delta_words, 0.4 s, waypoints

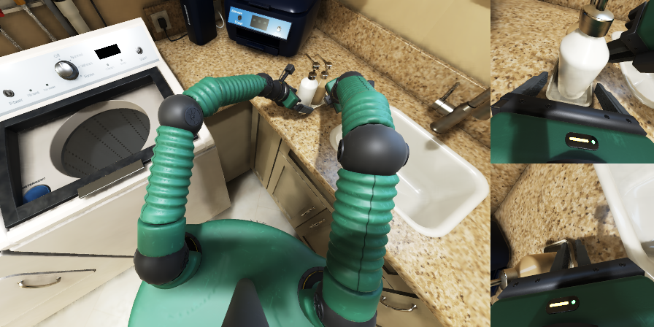R 359 574 584, 25 79 56, 42 43 -80, 18. L 236 578 595, 70 61 36, 45 1 -89, 110. Base. Camera 611, 0 89 46, 100 0 0

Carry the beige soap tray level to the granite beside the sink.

R right 11 up 39 near 68 tipaway 0 open 25 L left 60 up 47 near 31 tipnear 6 tipleft 12 B500500500
